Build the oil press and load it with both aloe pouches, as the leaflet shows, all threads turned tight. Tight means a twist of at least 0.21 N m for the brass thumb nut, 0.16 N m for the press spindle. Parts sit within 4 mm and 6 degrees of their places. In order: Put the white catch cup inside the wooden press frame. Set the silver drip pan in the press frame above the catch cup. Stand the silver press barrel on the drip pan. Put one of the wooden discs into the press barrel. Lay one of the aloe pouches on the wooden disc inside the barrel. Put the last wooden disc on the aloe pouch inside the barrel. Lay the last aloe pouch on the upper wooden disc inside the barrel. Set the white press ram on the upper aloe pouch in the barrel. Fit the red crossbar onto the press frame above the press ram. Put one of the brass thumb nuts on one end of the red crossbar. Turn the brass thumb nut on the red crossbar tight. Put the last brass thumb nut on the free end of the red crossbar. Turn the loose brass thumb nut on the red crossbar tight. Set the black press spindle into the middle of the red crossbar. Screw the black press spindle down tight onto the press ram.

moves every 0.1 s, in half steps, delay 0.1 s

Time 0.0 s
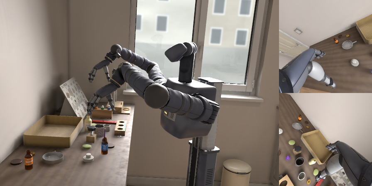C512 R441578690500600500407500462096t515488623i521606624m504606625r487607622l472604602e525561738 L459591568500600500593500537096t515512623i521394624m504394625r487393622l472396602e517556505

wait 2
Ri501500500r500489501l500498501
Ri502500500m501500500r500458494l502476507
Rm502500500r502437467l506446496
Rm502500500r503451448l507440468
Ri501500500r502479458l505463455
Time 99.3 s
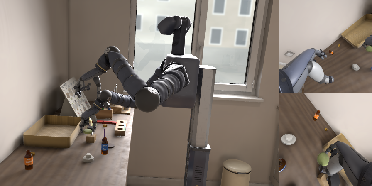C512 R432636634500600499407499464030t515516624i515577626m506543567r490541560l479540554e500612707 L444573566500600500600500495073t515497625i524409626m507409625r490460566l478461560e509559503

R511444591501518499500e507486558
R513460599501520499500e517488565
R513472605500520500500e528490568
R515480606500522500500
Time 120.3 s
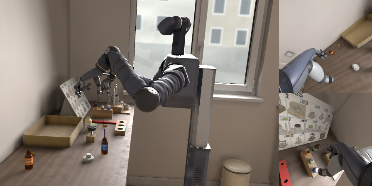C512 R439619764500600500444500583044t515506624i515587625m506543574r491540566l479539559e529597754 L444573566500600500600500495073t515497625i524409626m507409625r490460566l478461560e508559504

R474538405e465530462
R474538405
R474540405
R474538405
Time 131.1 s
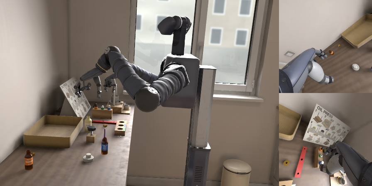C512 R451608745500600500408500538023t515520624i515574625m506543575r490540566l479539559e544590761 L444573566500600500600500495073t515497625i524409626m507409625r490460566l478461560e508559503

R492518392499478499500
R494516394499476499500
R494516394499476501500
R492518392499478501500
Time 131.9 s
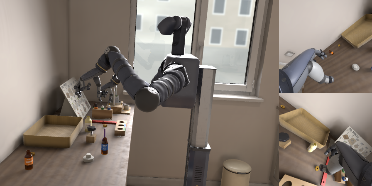C512 R448616697500600500400500504023t515520624i515574625m506543575r490540566l479539559e524604746 L444573566500600500600500495073t515497625i524409626m507409625r490460566l478461560e508559503

R492516392499478499500
R492518392499476501500
R494518394499478501500
R494516394500478500500
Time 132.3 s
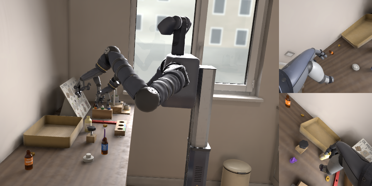C512 R446620674500600500401500487023t515520624i515574625m506543575r490540566l479539559e514610733 L444573566500600500600500495073t515497625i524409626m507409625r490460566l478461560e508559503

R494516394500476500500
R494516394499476501500
R494516394499478501500
R494516394500478500500
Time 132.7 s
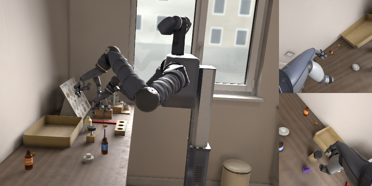C512 R445623650500600500405500470023t515520624i515574625m506543575r490540566l479539559e505613718 L444573566500600500600500495073t515497625i524409626m507409625r490460566l478461560e508559503

R492516392500478500500
R492518392497478500500
R494516394497478500500
R494516394499478501500
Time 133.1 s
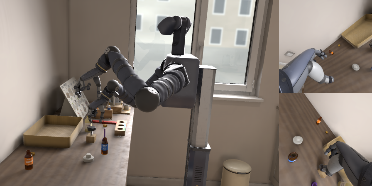C512 R443627626501600500411501454023t515520624i515574625m506543575r490540566l479539559e499613702 L444573566500600500600500495073t515497625i524409626m507409625r490460566l478461560e508559503

R494516394499476501500
R494518394500476500500
R494516394499478501500e467470438
R494520397499478501500e455452452
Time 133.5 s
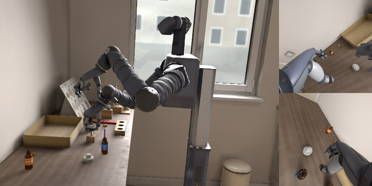C512 R442631603500600501421501439023t515520624i515574625m506543575r490540566l479539559e492608687 L444573566500600500600500495073t515497625i524409626m507409625r490460566l478461560e508559503

R494536417497482500500e461454466
R495550441497488500500e472466477
R499550470e482478493
R499540493e489486506
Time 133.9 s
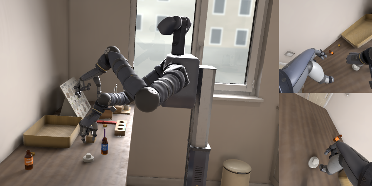C512 R441640589500600501427500431023t515520624i515574625m506543575r490540566l479539559e486600681 L444573566500600500600500495073t515497625i524409626m507409625r490460566l478461560e508559503

R500524503
hold
R500500503500500500500
hold
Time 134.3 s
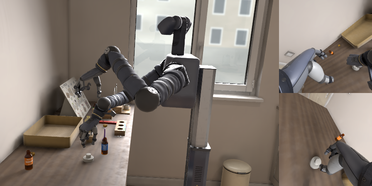C512 R441643589500600500427500431023t515520624i515574625m506543575r490540566l479539559e485600682 L444573566500600500600500495073t515497625i524409626m507409625r490460566l478461560e509559503

R500502500
R500512500e493492504
R500524500500498500500e489486506
R499534501e489486506
R500542500e491488503
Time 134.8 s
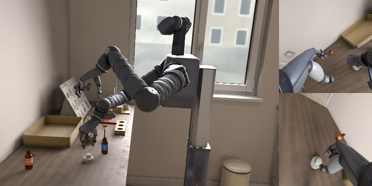C512 R441647589500600500428500431023t515520624i515574625m506543575r490540566l479539559e483597682 L444573566500600500600500495073t515497625i524409626m507409625r490460566l478461560e508559503

R500540500e493490501
R501536501t500504500i500496500e494490500
R501532501t500511500i500488500e500498497
R500524500t500504499i500496499m500500499
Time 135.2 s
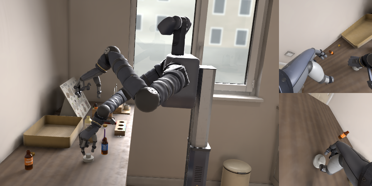C512 R440655589500600500428500431020t515522624i515572626m506543575r490540566l479539559e482596682 L444573566500600500600500495073t515497625i524409626m507409625r490460566l478461560e508559503

R500514500t500501500i500497500
R500504500t500500499i500498500
Rt500506499i500492499m500500499r500500499l500500499
Rt501509498i501489497m500500497r500500497l500500497
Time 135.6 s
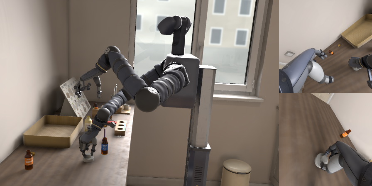C512 R441658589500600500428500431013t515527624i515566626m506543574r490540566l479539559e483597682 L444573566500600500600500495073t515497625i524409626m507409625r490460566l478461560e509559503

Rt501513497i502487496m500500497
Rt501513497i502487496m500500497r500500497l501500497
Rm500500497r500500497
Rt501513497m500500497l501501498
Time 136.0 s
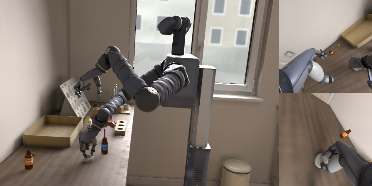C512 R441658589500600500428500431010t515528624i516563625m507543570r490540562l479539556e483597682 L444573566500600500600500495073t515497625i524409626m507409625r490460566l478461560e509559503

Rm500500497r500500497l500500498
hold
Rm500500497r500501497l500500498
Re513518499
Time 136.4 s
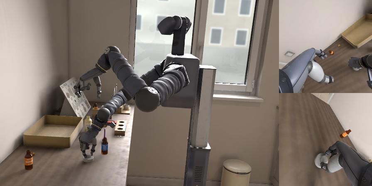C512 R441658589500600500428500431010t515528624i515564625m507543566r490540559l479540553e483597682 L444573566500600500600500495073t515497625i524409626m507409625r490460566l478461560e509559503

Re528536495
Rm500501498r500501499l500501499e535542490
Re537540486
Re537538483
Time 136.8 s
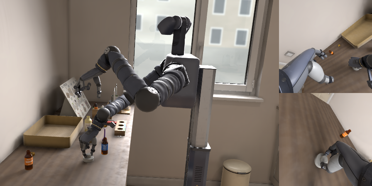C512 R441658589500600500428500431011t515528624i515564625m507544563r490541557l478541552e490605680 L444573566500600500600500495073t515497625i524409626m507409625r490460566l478461560e509559503

Rm500501499r499501499l500501499e534532483
hold
hold
R500480500r500501499e487490507
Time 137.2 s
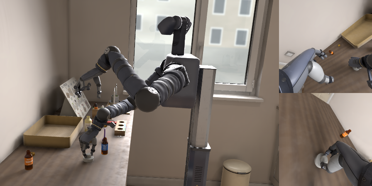C512 R441658589500600500428500431011t515528624i515564625m507545563r490542556l478542551e494609678 L444573566500600500600500495073t515497625i524409626m507409625r490460566l478461560e509559503

R500458506e473476518
R501438524500504500500e464468541
R504430550500512500500e477482554
R507436575500518500500
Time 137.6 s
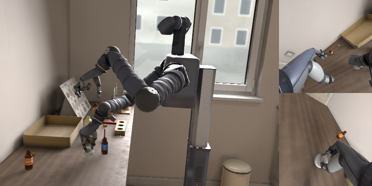C512 R441646594500600500425500434011t515528624i515564625m507545563r490543556l478542551e489604686 L444573566500600500600500495073t515497625i524409626m507409625r490460566l478461560e509559503

R506450595500522500500
R508458605500524497500
R508460605500524497500
R506458603501524499500
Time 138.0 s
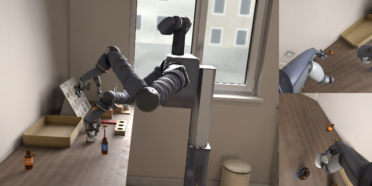C512 R442636616500600499415500448011t515528624i515563625m507545563r490543556l478542551e491606703 L444573566500600500600500495073t515497625i524409626m507409625r490460566l478461560e509559503

R506458603501524499500e515492575
R508460605501524499500e518488575
R508460605500524500500e521486572
R508458605500524500500
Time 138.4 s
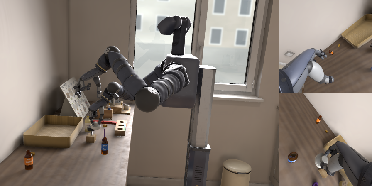C512 R444627638500600499407500464011t515528624i515563625m507545563r490543556l478542551e495603719 L444573566500600500600500495073t515497625i524409626m507409625r490460566l478461560e509559503

R505458605501524499500
R505460605501526499500
R506460603501526499500
R508462605501524499500
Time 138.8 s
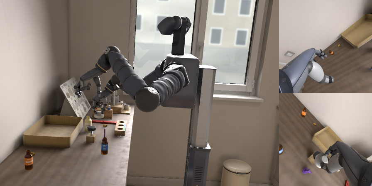C512 R445618661500600500402500482011t515528624i515563625m507545563r490543556l478542551e501599734 L444573566500600500600500495073t515497625i524409626m507409625r490460566l478461560e509559503

R508464605501524499500
R508464605500524500500e541464567
R508466605500524500500
R506468606501524499500
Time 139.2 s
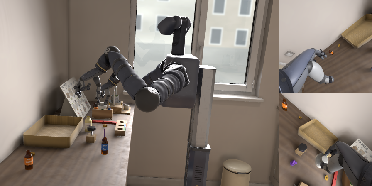C512 R447610684500600499400500500011t515528624i515563625m507545563r490543556l478542551e511592748 L444573566500600500600500495073t515497625i524409626m507409625r490460566l478461560e509559503

R506470606501526499500
R508472608500526500500
R509474606500524500500
R508474608500524500500
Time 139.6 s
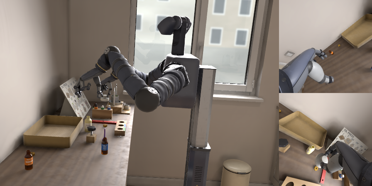C512 R448604707500600499402500519011t515528624i515563625m507545563r490543556l478542551e523583760 L444573566500600500600500495073t515497625i524409626m507409625r490460566l478461560e509559503

R508476608501526499500
R508478608501526499500
R508480608501526501500e561434533
R506482609501526501500e559428529
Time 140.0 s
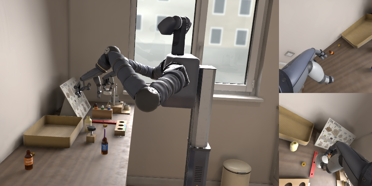C512 R450599731500600500408500538011t515528624i515563625m507545563r490543556l478542551e537570768 L444573566500600500600500495073t515497625i524409626m507409625r490460566l478461560e509559503

R506484609500526500500
R508486610500526500500
R508488610501526499500
R506490609501526499500
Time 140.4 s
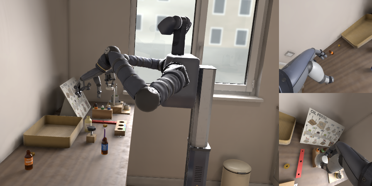C512 R451596756500600500417501556011t515528624i515563625m507545563r490543556l478542551e547555772 L444573566500600500600500495073t515497625i524409626m507409625r490460566l478461560e509559503

R508490608501526501500
R509492609501526501500
R508492610500526500500t500514496i502488497
R508492610500526500500
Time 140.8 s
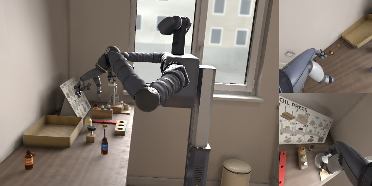C512 R453594780500600500429500571011t515528624i515564625m507545563r490543556l478542551e551545772 L444573566500600500600500495073t515497625i524409626m507409625r490460566l478461560e509559503

R508492610501526501500
R508494610503526500500
R506498609501526499500
R505514605500524500500
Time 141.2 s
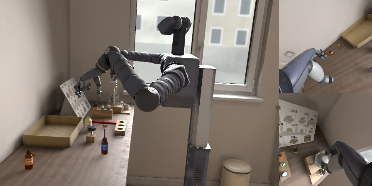C512 R455593804500600500445500583011t514529624i516564626m507545562r490543556l478542551e548552772 L444573566500600500600500495073t515497625i524409626m507409625r490460566l478461560e509559503

R506536598501522501500
R505562582503520500500t502513497
R504584561501516499500
R501596535
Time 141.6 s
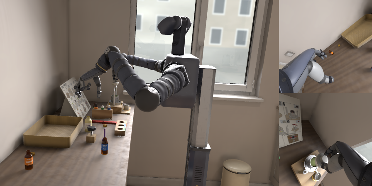C512 R456605822500600499458501591011t514529624i516564626m507545562r490543556l478542551e541564770 L444573566500600500600500495073t515497625i524409626m507409625r490460566l478461560e509559503

R500594517503504500500
R500574506
R500548500
R500522497
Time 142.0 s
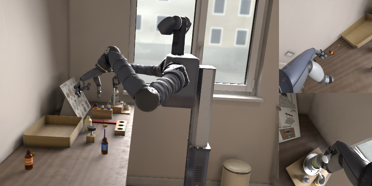C512 R456622825500600500459500591011t514529624i516564626m507545562r490543556l478542551e540570769 L444573566500600500600500495073t515497625i524409626m507409625r490460566l478461560e509559503

hold
hold
hold
R501508499
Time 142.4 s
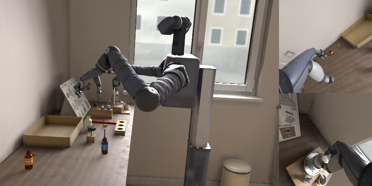C512 R456622825500600500459500591011t514529624i516564626m507545562r490543556l478542551e540571769 L444573566500600500600500495073t515497625i524409626m507409625r490460566l478461560e509559503

R503518497501500501500
R501524499
R500522500
R501522499t503512496
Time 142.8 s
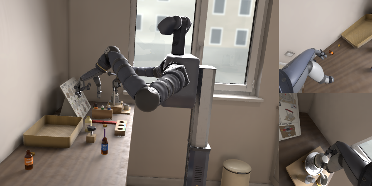C512 R456627825499600501459499591011t514529624i516564626m507545562r490543556l478542551e540572768 L444573566500600500600500495073t515497625i524409626m507409625r490460566l478461560e509559503

R501518499
R500510500
Rt501509497i501490497
Rt500503499i500497499
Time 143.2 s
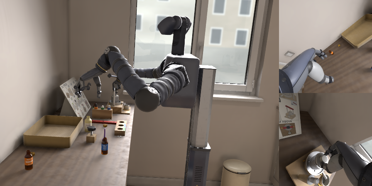C512 R456630825499600501459499591011t516529623i515564626m507545562r490543556l478542551e540573768 L444573566500600500600500495073t515497625i524409626m507409625r490460566l478461560e509559503

Rt499499500i500501500
Rt499498500i500502500
Rt500497500i501503500
Rt500496500i500504500
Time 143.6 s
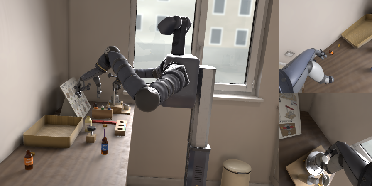C512 R456630824499600501459499591015t515526624i515567626m507545562r490543556l478542551e540573768 L444573566500600500600500495073t515497625i524409626m507409625r490460566l478461560e509559503

Rt500496501i500505500m500499505r500500503l500498504
Rm500498507r500499503l500499503
Rm500498507r500498507l501498505
Rm499500506r500499504l501500503
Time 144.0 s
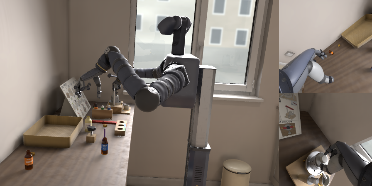C512 R456629824499600501459499591020t515522624i515572626m507543569r490541560l478540555e540573768 L444573566500600500600500495073t515497625i524409626m507409625r490460566l478461560e509559503

Rm499500505r500500504l500500503
Rr500500502l500500502
Rr500500502
Rr500500502l501500501
Rl501500501
